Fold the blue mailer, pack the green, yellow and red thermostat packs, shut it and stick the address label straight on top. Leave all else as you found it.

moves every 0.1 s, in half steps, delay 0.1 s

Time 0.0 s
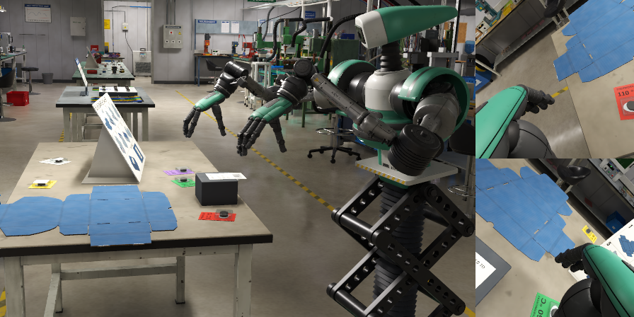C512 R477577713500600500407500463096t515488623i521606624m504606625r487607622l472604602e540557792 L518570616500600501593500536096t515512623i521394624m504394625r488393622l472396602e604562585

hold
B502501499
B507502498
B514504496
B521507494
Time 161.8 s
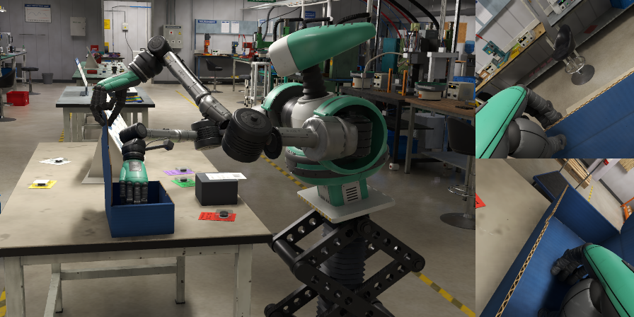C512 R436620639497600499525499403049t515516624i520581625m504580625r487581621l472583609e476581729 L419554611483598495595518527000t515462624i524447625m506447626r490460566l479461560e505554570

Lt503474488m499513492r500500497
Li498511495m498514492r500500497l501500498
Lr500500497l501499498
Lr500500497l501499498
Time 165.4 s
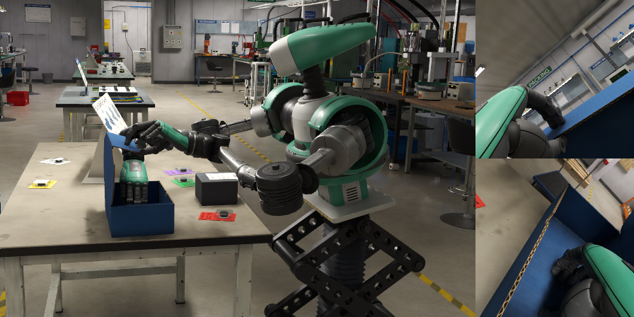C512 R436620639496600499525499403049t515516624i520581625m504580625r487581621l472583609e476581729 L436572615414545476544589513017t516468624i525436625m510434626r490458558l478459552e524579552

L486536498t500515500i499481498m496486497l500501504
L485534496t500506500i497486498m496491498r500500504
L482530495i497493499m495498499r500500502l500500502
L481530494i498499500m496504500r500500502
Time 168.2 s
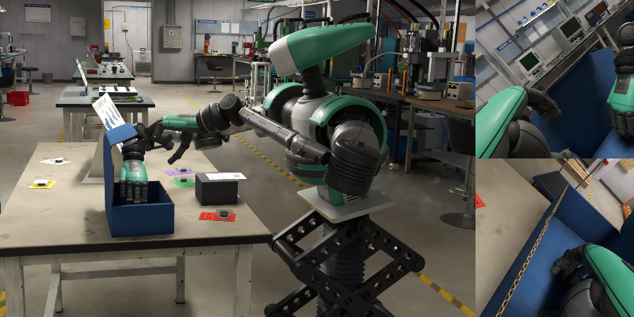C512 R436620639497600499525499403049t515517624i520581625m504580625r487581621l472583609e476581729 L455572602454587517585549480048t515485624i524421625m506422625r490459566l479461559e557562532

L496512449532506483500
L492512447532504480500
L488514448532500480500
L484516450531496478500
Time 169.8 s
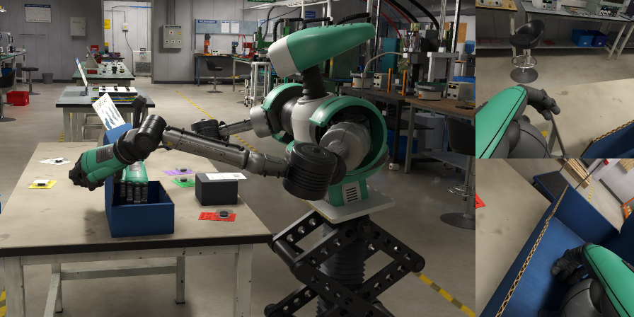C512 R436620639496600499525499403049t515516624i520581625m504580625r487581621l472583609e476582729 L422581570485570570598500520057t515489624i524417625m506417625r490459566l479461559e537566539

L458508527532506511500
L478508538531508513500e489530515
L487506541526508513500e497528510
L511506534516506513500
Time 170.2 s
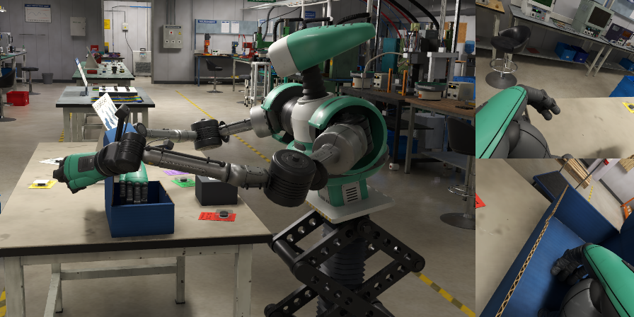C512 R436620639496600499525499403049t515516624i520581625m504580625r487581621l472583609e476582729 L414581576485552584599504515057t515489624i524417625m506417625r490459566l479461559e528572546

L536506524505502511500
L550506516499500513500
L549506522498500514500
L543510531498502514500
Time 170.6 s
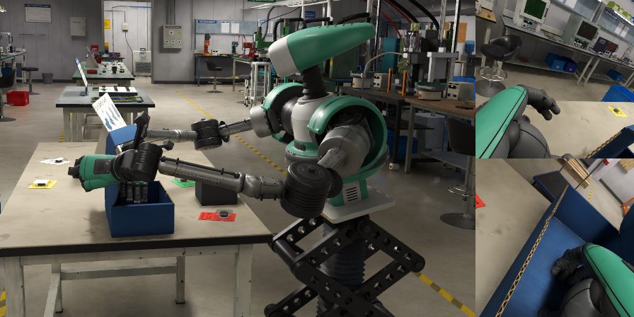C512 R436620639497600499525499403049t515516624i520581625m504580625r487581621l472583609e476581729 L423581581482547587598513514056t515489624i524417625m506417625r490459566l479461559e536577542

L538512540500502510500
L526512548
L512510555502500496500t501504501
L493506559501500487500e486480500
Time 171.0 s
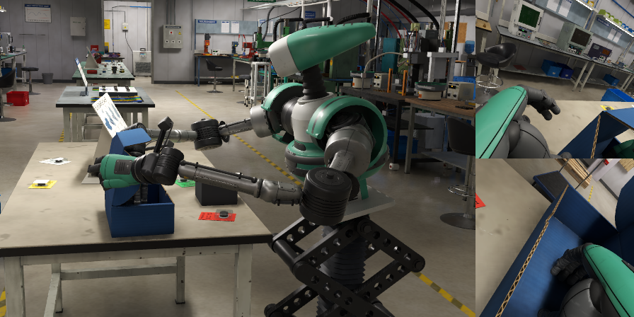C512 R436620639497600499525500403049t515516624i520580625m504580625r487581621l472583609e476581729 L431582589479546586597519514054t514487624i524417625m506417625r490459566l479461559e546579538

L479504557502500479500t502505501
L466500546502500479500
L464502532503500483500
L474502518
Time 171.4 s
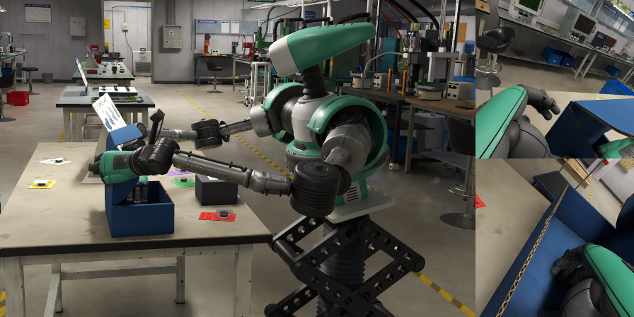C512 R436620639496600499525499403049t515516624i520581625m504580625r487581621l472583609e476581729 L428582599485547587599506513059t514491625i524417625m506417625r490459566l479461559e541575539

L486504508499498496500t503500500
hold
Lt503499499
Lt503498499
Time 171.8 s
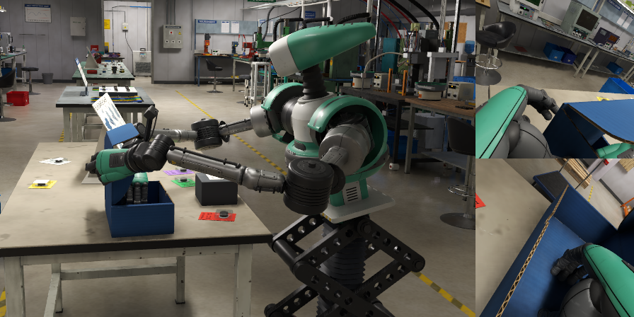C512 R436620639496600499525499403049t515516624i520581625m504580625r487581621l472583609e476581729 L426582601486547587599504514059t515492625i524417625m506417625r490459566l479461559e537574541

Lt501502500i500505500m500504500
Lt500502500m500505500
L491504501i500505500m500505500
L491504504i500505500m500505500
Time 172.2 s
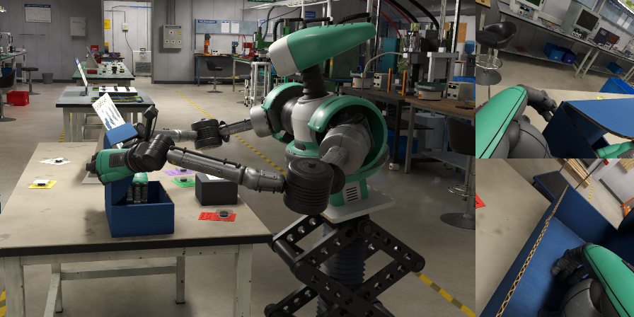C512 R436620639496600499525499403049t515516624i520581625m504580625r487581621l472583609e476581729 L426582601486547587599504514057t515493624i524421625m506421625r490459566l479461559e537574541

L491504504i500505500m500505500
L491504504500500500500i500505500m500505500
L489504505i500505500m500505500
L490506507i500505500m500505500
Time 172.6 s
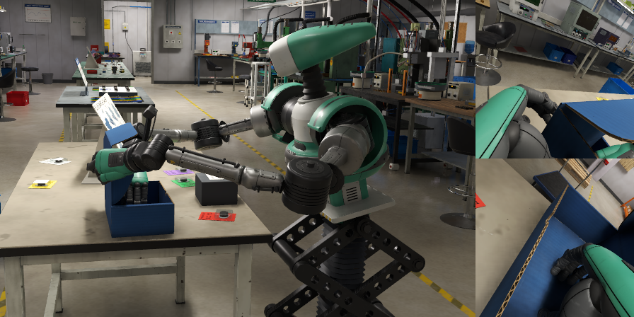C512 R436620639496600499525499403049t515516624i520581625m504580625r487581621l472583609e476581729 L425582602486547587599504514051t514494624i524427625m506427625r490459566l479461559e537574541

L490506507i500505500m500505500
L490504507i500505500m500505500
L489504505500500500500i500505500m500505500
L489504505i500505500m500505500
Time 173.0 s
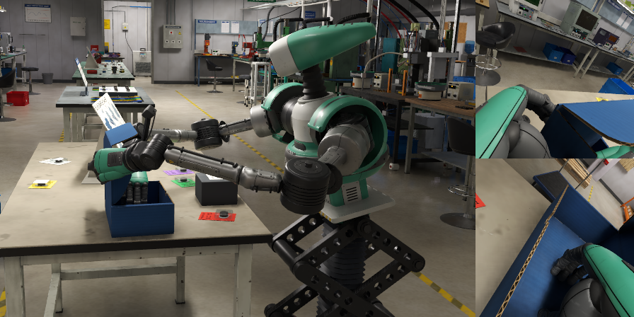C512 R436620639496600499525499403049t515516624i520581625m504580625r487581621l472583609e476581729 L425582603486547587599504513045t514494624i524433625m506433625r490459566l479461559e536575542

L491504504i500505500m500505500
L491504504i500505500m500505500
L491504504i500506500m500505500
L489506505i500506500m500505500
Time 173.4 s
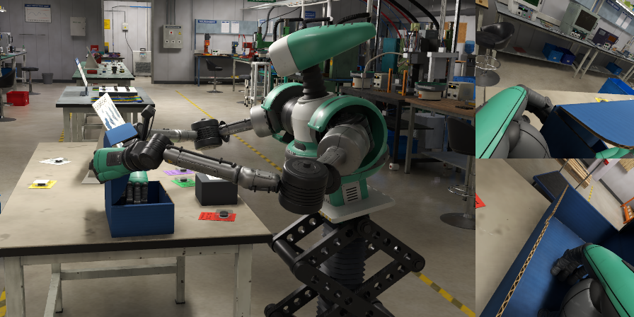C512 R436620639496600499525499403049t515516624i520581625m504580625r487581621l472583609e476581729 L424582604486547587599504513039t514494624i524440626m506440625r490459566l479461559e535575542

L489506505501500502500i500506500m500505500
L491504504i500506500m500505500
L491504504m500505500
Lt501491500i499502499m500501499
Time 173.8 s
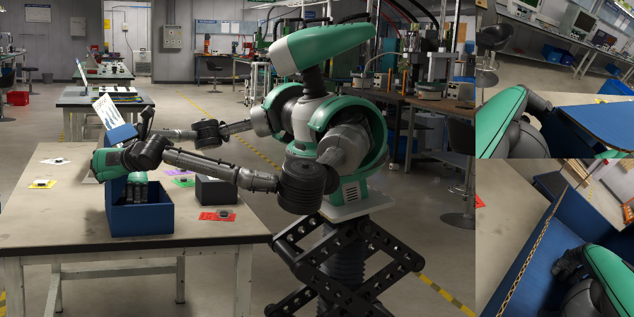C512 R436620639496600499525500403049t515516624i520581625m504580625r487581621l472583609e476581729 L423582604486547587599505513033t514494624i524446626m506446626r490459566l479461559e534575543

L492504506t502482500i498504498m500503498r500500498l500500499
Lt502476498i498507496m500505496r500500497l500500497
Lt502478497i498510496m499507496
Lt501481497i498511496m499508497r500500497
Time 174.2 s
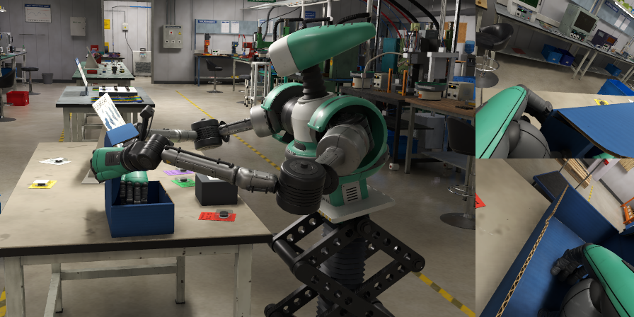C512 R436620639497600499525499403049t515516624i520581625m504580625r487581621l472583609e476581729 L423582605486547587599505513014t515479624i523450624m506450623r490459564l479460557e534575543

Lt500489498i497512497m499509498r500500497l501499498
L495504496t499496499i498508498m500506500l501499498
Lt499494499i498508497m500506499r500500497l501499498
Lt499491498l500500498
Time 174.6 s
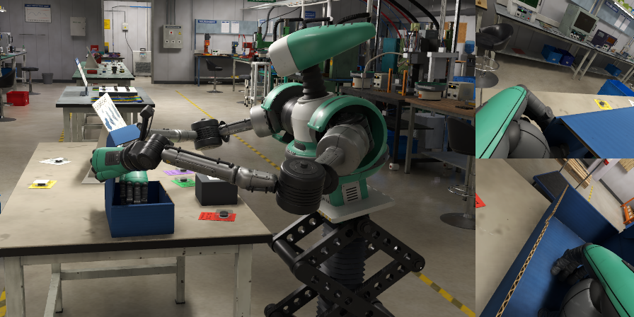C512 R436620639496600499525499403049t515516624i520581625m504580625r487581621l472583609e476581729 L423581605486547587599506513005t515475623i522455624m505456623r490459561l479460555e534575543

Lt500488497m500506497r500499497l500500498
Lt500485497m499506497l500500498
Lt500483496i498507497m499507496r500499498l500499498
Lr500499498
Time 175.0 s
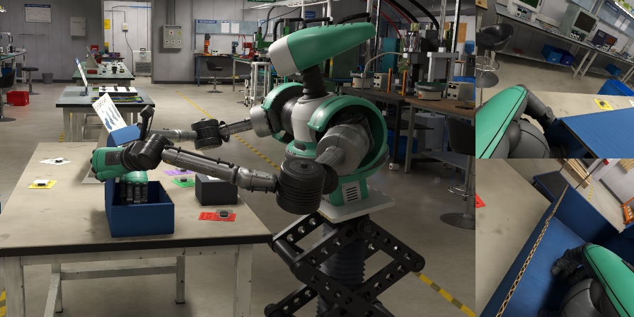C512 R436620639496600499525499403049t515516624i520581625m504580625r487581621l472583609e476581729 L423582605486547587599505513004t515475624i522456624m507456623r490459558l479459552e534575543

Lt499485496i498506497m498506496
L495506496t500494499i498502499m500503499r499500500
L498506494t500501500i499499500m501500500r500501501l500501501
L500506490t500501500i500498501m500499500
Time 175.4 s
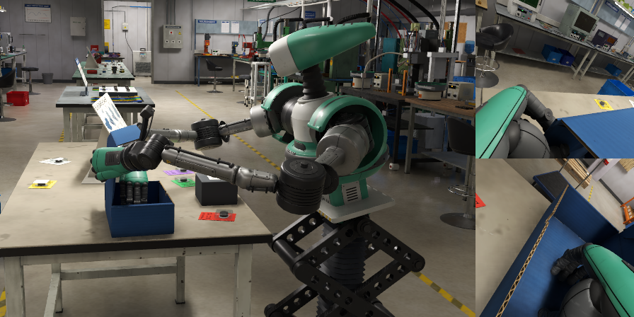C512 R436620639496600499525499403049t515517624i520581625m504580625r487581621l472583609e476581729 L423582605486547587599505513005t515476624i523456623m507456624r490458557l478459551e534575543

L502506489t500501500i501495502m501498500
L506504484t500501499i501494501m500498499
L511504480t500503499i500496499m500496499r500500501
L516504477t500506499i500483498m501485499r500501503l501501502
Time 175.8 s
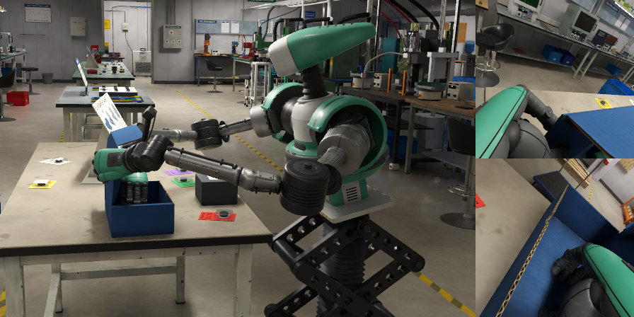C512 R436620639497600499525499403049t515517624i520581625m504580625r487581621l472583609e476581729 L425582603486547587599505514014t515480624i523451625m508451625r490459558l478460552e536575542

L517504476t500511500i500472496m500476499r500501506l501501505
L518504460t500516500i499465496m498469498
R497540507 L520504445499500498500t500512501i499478500m497478500r500501503l500500503
R496518505 L527504437493502497500t500504500i500494502m499491501r500500502l500500502e538486481
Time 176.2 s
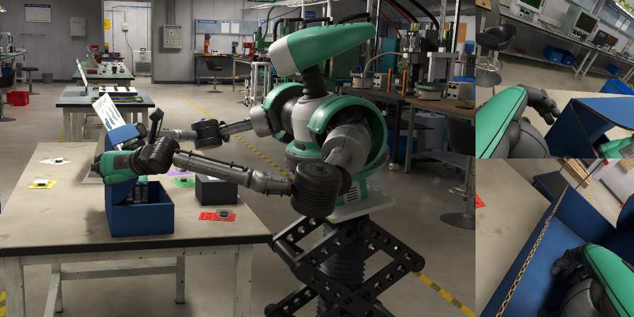C512 R436620639497600499525499403049t515516624i520581625m504580625r487581621l472583609e476581729 L430582596485547587599505514058t515494624i523419622m507422623r490460563l479461557e541575539

R493488505 L539504441488506496500t500497500i501504503m500500502r500500502l500500502
R493448500i501499500 L554500465478510493500t500495500m500503501
R495408496t500498500 L565498496470514492500t500495500l500500501
R500396507500504500500 L569498515465516492500t500495500m500501500r500500501
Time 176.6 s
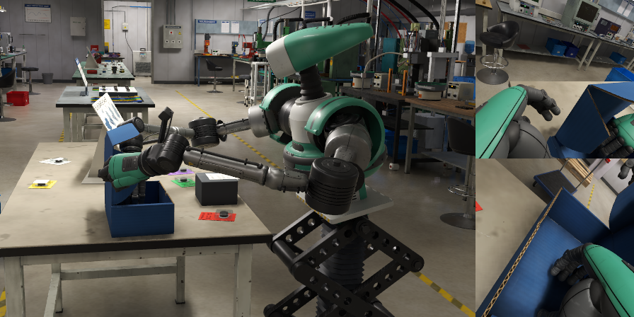C512 R434613639497600500524501403051t515515624i521580625m504580625r487581621l472583609e475580729 L439583586491557582600503508059t515493624i524419625m506419625r490460565l479461559e550572535

R499406523499510496500e495458513 L564502518465516492500t500495500
R497428544498520490500 L553502516465516495500t500496500
R494450561499526484500 L543504516464516498500
R494468568499530481500 L531506520466516500500
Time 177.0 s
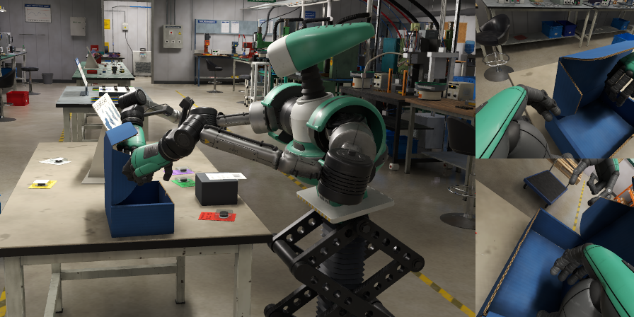C512 R434595646502600499514499401052t515513624i521580625m504580625r487581621l473583609e474572732 L452583589502576565600501497053t515488624i524419625m506420625r490460566l478461559e555567533

R494474565497530482500 L520506528465518502500
R494480561496530481500 L510510539465518502500
R491482557496530481500 L504512551466516504500
R492484555496532481500 L498516563465516505500e453492513
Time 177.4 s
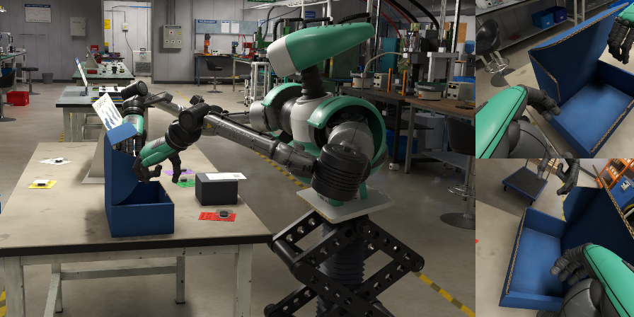C512 R433589659515599496492497400052t515513624i521580625m504580625r487581621l473583609e477571742 L456585594507590543599500485052t515487624i524419625m506420625r490460566l478461559e552565533

R492486552493532480500 L495520569466516507500
R493488549493530480500 L487522572464516508500
R492492547493528480500 L481528574465516510500
R490494539493526483500 L468534576468514510500
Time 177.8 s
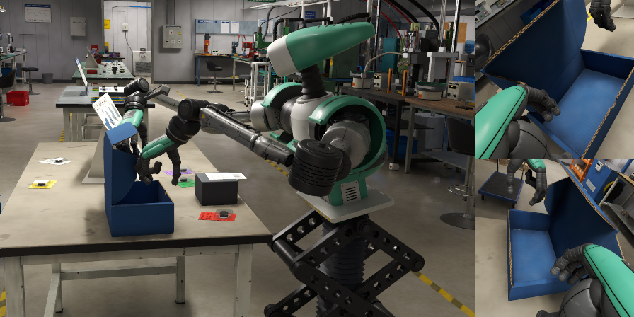C512 R432586669526596487470495405052t515513624i521580625m504580625r487581621l473583609e482570750 L454590608505598518596500473052t515487624i524419625m506420625r490460566l478461559e541564537

R492500530494522487500 L455546575470514509500
R495500518497514492500 L456568555480514507500e439514542
Re504494509 L462588529491516504500e471526525
L476594507498512501500e494534509
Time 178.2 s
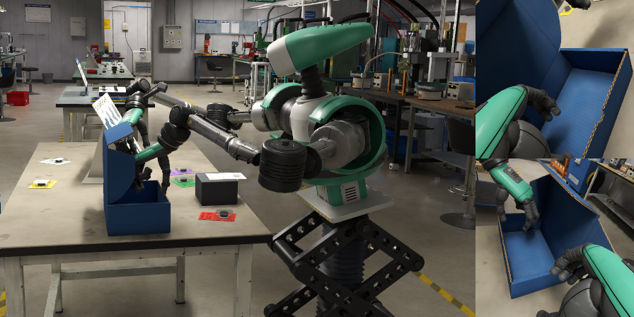C512 R431586675532592479456495410052t515513624i521580625m504580625r487581621l473583609e486570756 L446602620501600500593499463052t515487624i524419625m506420625r490460566l478461559e525565547

R500498497500500500500 L492582499501506502500
L500564497
R501500502 L502544499
L500524500
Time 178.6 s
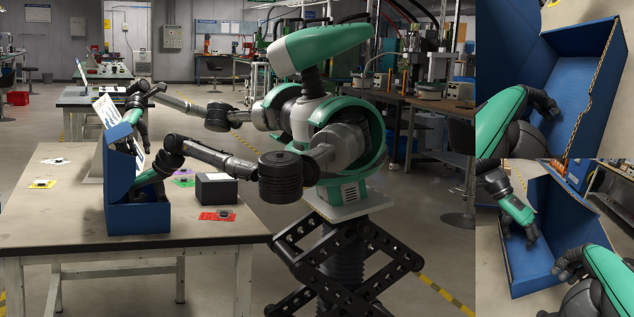C512 R431586674532592480456495410052t515513624i521580625m504580625r487581621l473583609e486570756 L444617621500600500591500459052t515487624i524419625m506420625r490460566l478461559e524572548

hold
hold
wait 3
R503498500 L504498499
R504498502 L507496500
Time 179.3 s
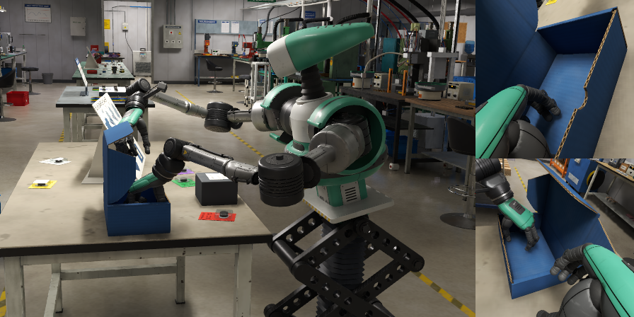C512 R431586674532592480456495410052t515513624i521580625m504580625r487581621l473583609e486570756 L444619621500600500591500459052t515487624i524419625m506420625r490460566l478461559e525573549

R504498502
hold
hold
hold
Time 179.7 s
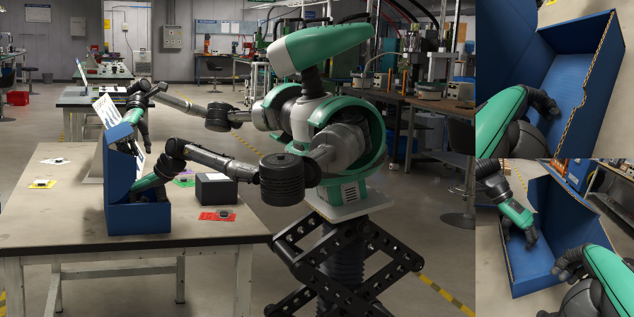C512 R431585675532592480456495410052t515513624i521580625m504580625r487581621l473583609e486569757 L445618621500600500591500459052t515487624i524419625m506420625r490460566l478461559e525573548

L500504500
L501510502
L503514500
L500514500
L502516499
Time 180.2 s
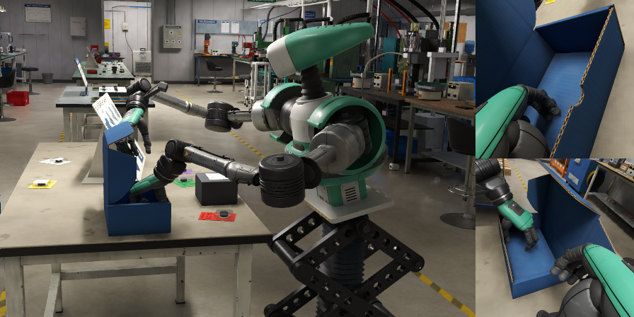C512 R431585675532592480456495410052t515513624i521580625m504580625r487581621l473583609e486569756 L445620621500600500591500459052t515487624i524419625m506420625r490460566l478461559e525574548

L502522499
L502526499t500499501
L502528499
L502530499m500499501
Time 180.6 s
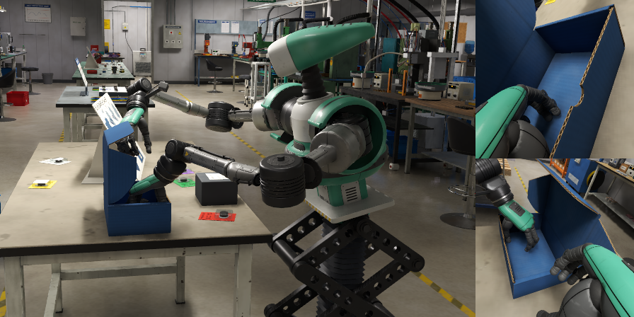C512 R432585675532592480456495410052t515513624i521580625m504580625r487581621l473583609e486569756 L445620621500600500591500459052t515488624i524420625m506420625r490460566l478461559e525574548

hold
Li500500501
Lt500498501m500498501
L502532496
L502532496t501497500i500499500
hold
Rt500498501i500503501m500502501 Li500499500
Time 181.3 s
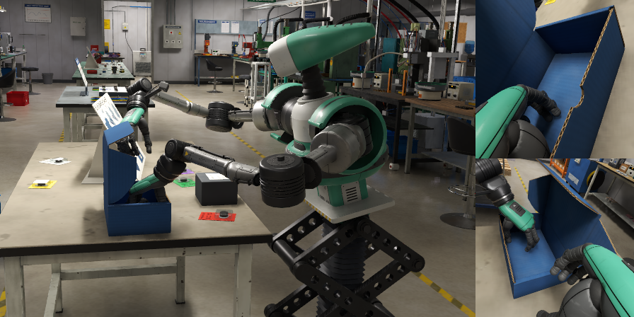C512 R432585675532592479456495410052t515513624i521580625m504580625r487581621l473583609e486570756 L444620621500600500591500459052t515488624i523420625m506420625r490460566l478461559e525574549

Rt500491501i501510502m500507501r500489497l501496500 Lm501498500
Rt500483500i502517501m501516501r501470483l504475495 Lm501497500
Rt500479498i502517499m502521500r502460459l506461478 Li500499500
Rt500483497i502515497m502519499r503473453l505463458 Lt501497500
Rt500490498r502489467l504482459 Lt501496501
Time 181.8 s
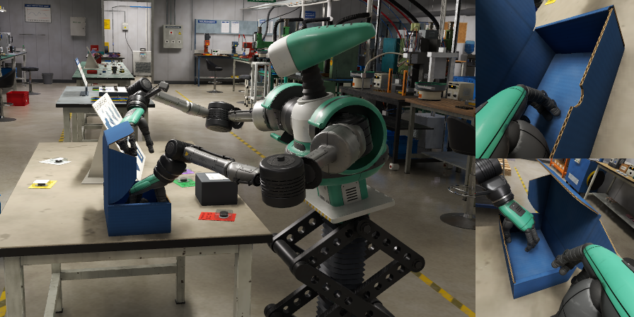C512 R432585675532593479456495410084t515497625i523597626m505595626r488550602l475556603e486570756 L445620621500600500591500459053t515488624i523420625m507419625r490460566l478461559e525574549

Rr501499487l501496474 Li500499500m500499501
hold
Rr500501496l500501496 Lm499500501
Rr500500498l500500499 Lt502496500
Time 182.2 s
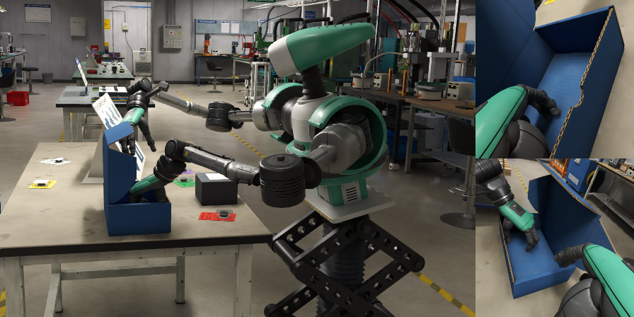C512 R432585675532593479456495410096t515487623i524606624m506606625r490539570l479539562e486570756 L445620621500600500591500459053t515487625i523420625m507419625r490460566l478461559e525574549

Rr500500498l500500499
Rt500507501i500494501m500497500r500500499
R495500503499510498500t500513501i500488501m500492500 Li501499500
R493496507499522498500t500516501i500485501m500487500 Lm500500501
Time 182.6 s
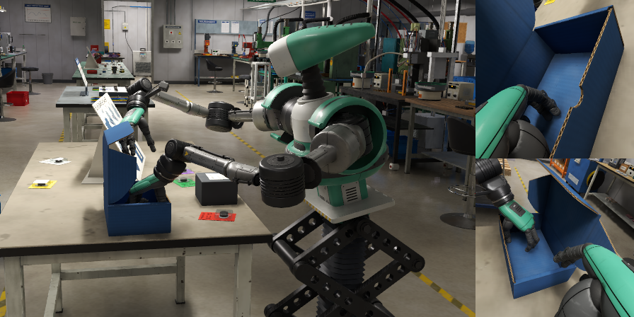C512 R432585675532592479456495410096t515491624i524602625m506604625r490540567l479539560e486570756 L445620621500600500591500459053t514488624i523420625m506419625r490460566l478461559e525574549

R491494509499532498500t500514500i500487500m500487500 Lt502495500
R490494510498536497500t500507500i500489500m500488500
R485496510498538497500t500506500i500495500m500489500 Lm500501500
R481496508498538497500t500504500i500496500m500495500 Li500500501m499501501
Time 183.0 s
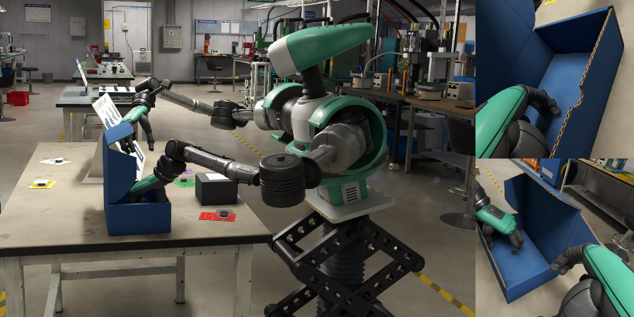C512 R430584677527592471436495423066t515507624i524585625m506588625r490540566l479539560e490568761 L445620621500600500591500459054t514488624i524419625m507419625r490460566l478461559e525574549

R477494506497538495500i500499500m500499500 Lt503494501
R475494506497538495500t500510500i499494500m500497500r500501498l500501499
R468496503495538493500t500503500i500499500m500499500r500501499 Lt503494500
R462496502493538493500t500499500m500498500l500500501 Li499500500m500501500
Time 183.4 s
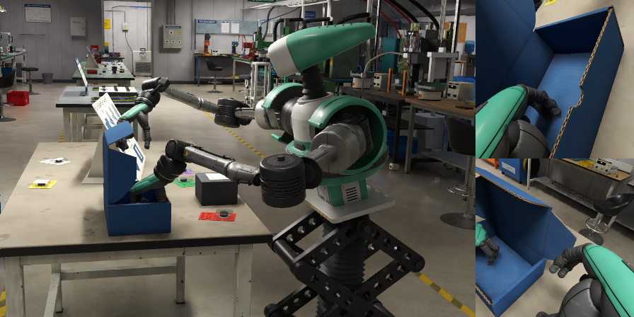C512 R426582678521590462417495444054t515514624i523581625m506583625r490540565l479539559e494567765 L445620621499600500591500459053t515487625i524419626m506419626r490460566l478461559e525574549

R450496498490536492500r500500501l500499501
R439498494490534492500 Lt503494500
R422502486487530492500i500501500e468502469 Li499500499
R405502479486524490500e456504451 Lm500502500
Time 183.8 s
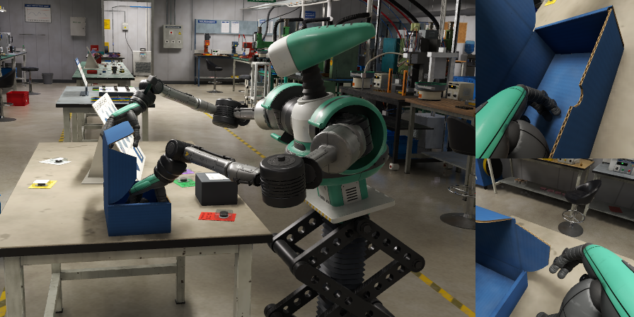C512 R416581677515586451406497467057t515511624i524582625m506583625r490540566l479539560e492567763 L445620621499600500591501459053t514487624i524419626m506419626r490460566l478461559e525574548

R391504474487514492500e443504430
R389506468487508492500 Lt503493500
R414508460484504494500
R442508453475500496500 Li501500500
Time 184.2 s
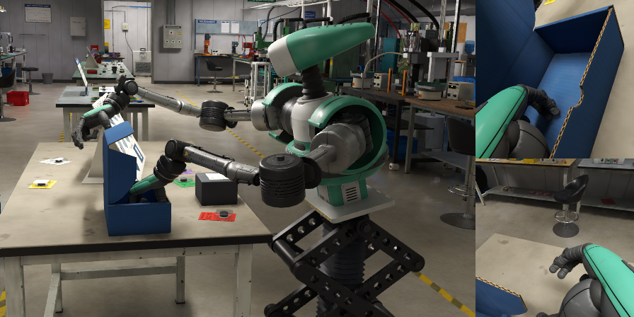C512 R394581671515579441403501476057t515511624i524583625m506583625r490540566l479539560e481568750 L444620621500600500591500459053t515488624i523419625m506419625r490460566l478461559e525574549

R474506452468496500500
R499506457465492502500
R526504477471492503500 Lt503492500
R543504499478490503500
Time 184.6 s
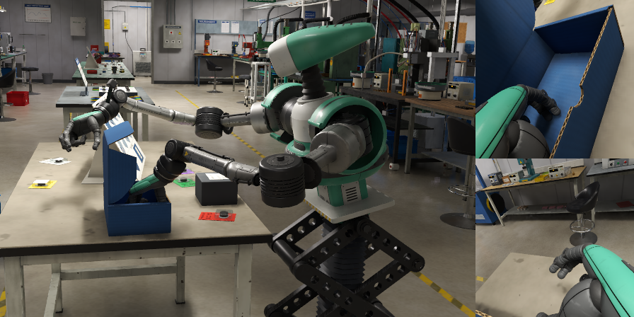C512 R391581661518564426404496473057t515511624i524583625m506583625r490540566l479539560e478573741 L444620621500600500591500459053t515488624i524419625m506419625r490460566l478461559e525574549

R553506509480488507500 Lm500503500
R555508505479486508500
R554512497477484506500e533530533
R551512486480484502500
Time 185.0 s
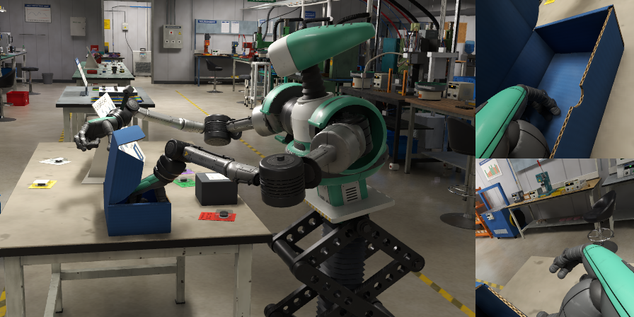C512 R403581663522554418407486466055t514513624i524583625m506583625r490540566l479539560e484580750 L444620621500600500591500459053t515488624i524419625m506419625r490460566l478461559e525574549

R545512473487488499500
R540510462495494496500t501496501 Lt504491500i499500501
R526506450504498488500t502496501
R511502443507500483500t502496501
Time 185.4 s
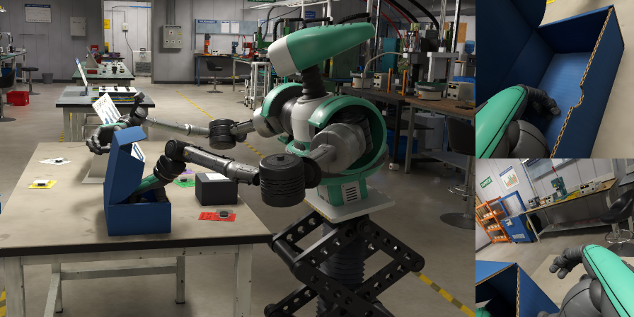C512 R413582657528547416409484461056t514513624i524583625m506583625r490540566l479539560e489584753 L444620621500600500591500459053t515488624i524420625m506420625r490460566l478461559e525574549

R498500445507500483500t502496500 Lt504491500
R489502454507502485500t502497500 Lm500498500
R488502472505502489500t502499500 Li499501500
Rt503500500
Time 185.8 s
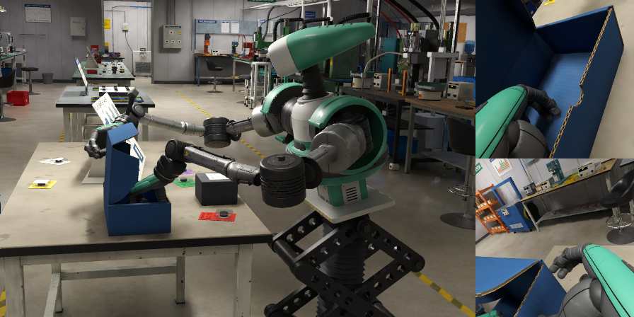C512 R414582647533548419408497460060t514508625i524583625m506583625r490540566l479539560e484582748 L445620621500600500591500459052t515487624i524419626m506421625r490460566l478461559e525574549

R495502496t503501500
Li500502500
Rt502501500
Rt501499500i500497500m500497500
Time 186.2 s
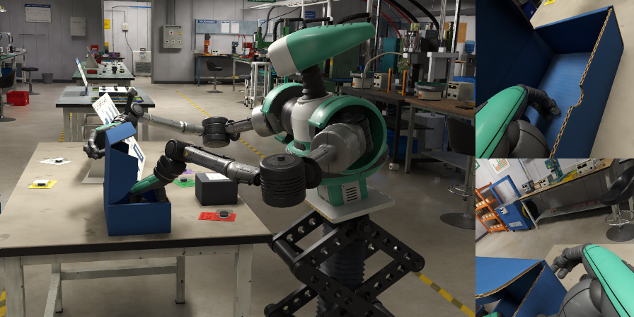C512 R413582647534548419408498460059t515509624i524583625m506583625r490540566l479539560e483582747 L445620621500600500591500459052t515487624i524419626m506420625r490460566l478461559e525574549

Ri500495500m500495500
R495502496500500500500t500499500i500495500
R495504493i500495500m500495500
R495504493i500495500m500495500 Li499502499
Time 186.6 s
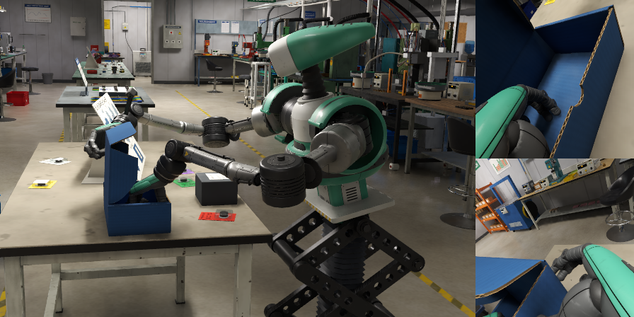C512 R413582646534548419408497460055t514508624i524578625m506578625r490540566l479539560e483582747 L445620621500600500591500459052t515487624i524419626m506420625r490460566l478461559e525574549

R495504493i500495500m500495500
R494504492i500495500m500495500
R496504491i500495500m500495500
R496504491i500495500m500495500 Li500499501
